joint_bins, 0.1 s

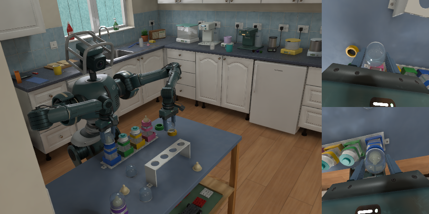R joints 117 46 -101 134 -66 84 83, 280 -140 151, -9 0 -100, 4 -100 0, 57. L joints 110 44 -106 109 102 -83 -120, 431 176 121, 1 1 -100, -4 -100 -1, 54. Torso joints 371. Base. Camera 1285 -835 867, -61 67 -42, 76 65 -6

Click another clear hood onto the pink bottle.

127 128 127 128 127 127 128 117 136 130 132 137 136 123 147 118 128 128 128 128
